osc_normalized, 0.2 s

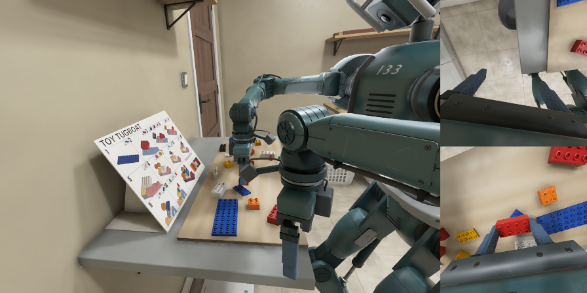R 429 -87 70, 0 0 -100, 15 99 0, 63. L 343 255 106, -1 1 -100, -45 -89 0, 110. Base. Camera 437 571 401, 9 -94 -32, -99 -7 -7

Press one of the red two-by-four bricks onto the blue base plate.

[0.111, 0.367, -0.042, -0.008, 0.012, 0.079, 0.07, 0.000, 0.000, 0.000, 0.000, 0.000, 0.000, -1.00, 0.000, 0.000, 0.000]
